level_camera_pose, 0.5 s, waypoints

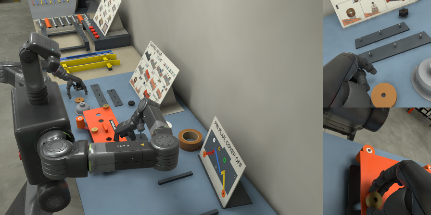R -152 946 1097, 0 100 -1, -100 0 9, 21, tips 13 25 124, 24 61 126, 6 62 126, -10 42 56, -22 41 51. L -477 1019 1631, 16 94 -30, -89 0 -46, 55, tips 15 1 124, 15 -94 125, 6 -43 75, -10 -40 66, -22 -39 60. Base. Camera 1063, 0 56 83, 100 -1 0
R462737524500600499400500509021t500500500i500500500m500500500r500500500l500500500 L381755658516594470411500454055t500500500i500500500m500500500r500500500l500500500 B500500500

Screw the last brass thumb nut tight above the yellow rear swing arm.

R458737525500600499400501509028t500497500i501504500m500504500l501500501 Li500500501r500500501
